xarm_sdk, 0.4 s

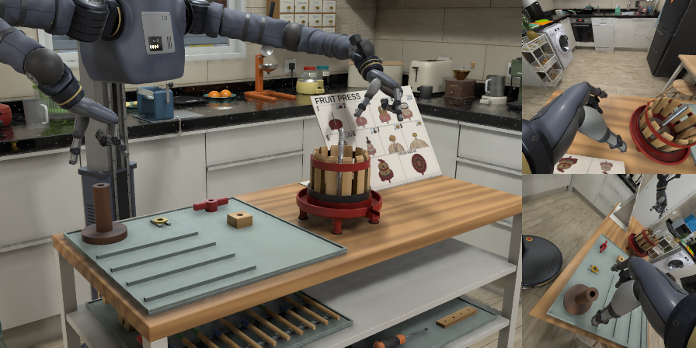R 302 -426 196, 0 0 -100, 40 92 0, 71, tips 15 -12 123, 15 104 124, 7 44 74, -10 40 66, -21 39 59. L 726 138 237, 0 -57 -82, -100 0 0, 70, tips 15 12 123, 15 -103 125, 6 -44 74, -10 -40 66, -21 -39 59. Base. Camera 1230 -1312 499, -49 83 -27, 86 51 0
right.set_servo_cartesian([302.3, -425.6, 195.6, 179.9, 0.1, 156.2])
right.set_gripper_position(630)
right.move_thumb(14.8, -12.1, 122.9)
right.move_index(14.8, 104.0, 124.2)
right.move_middle(6.6, 44.0, 74.1)
right.move_ring(-9.9, 40.1, 65.9)
right.move_little(-21.1, 38.7, 59.4)
left.set_servo_cartesian([726.3, 138.2, 237.1, -179.9, -34.9, -89.9])
left.set_gripper_position(623)
left.move_thumb(15.1, 12.1, 123.1)
left.move_index(15.2, -102.6, 124.7)
left.move_middle(6.3, -43.9, 73.8)
left.move_ring(-9.9, -39.9, 66.2)
left.move_little(-21.2, -39.5, 59.0)
base.move(0.0, 0.0, 0.0)

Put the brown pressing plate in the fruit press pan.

right.set_servo_cartesian([300.9, -426.9, 169.7, 180.1, -0.1, 156.6])
right.set_gripper_position(627)
right.move_thumb(14.9, -12.3, 123.4)
right.move_index(15.0, 105.0, 124.0)
right.move_middle(6.6, 44.0, 74.2)
right.move_ring(-9.9, 40.2, 65.8)
right.move_little(-20.8, 38.7, 59.3)
left.set_servo_cartesian([727.8, 138.0, 236.8, -180.0, -34.9, -89.9])
left.set_gripper_position(624)
left.move_thumb(14.8, 11.9, 123.0)
left.move_index(15.3, -105.5, 123.6)
left.move_middle(6.4, -43.7, 73.5)
left.move_ring(-10.0, -40.0, 65.7)
left.move_little(-21.7, -39.4, 58.3)
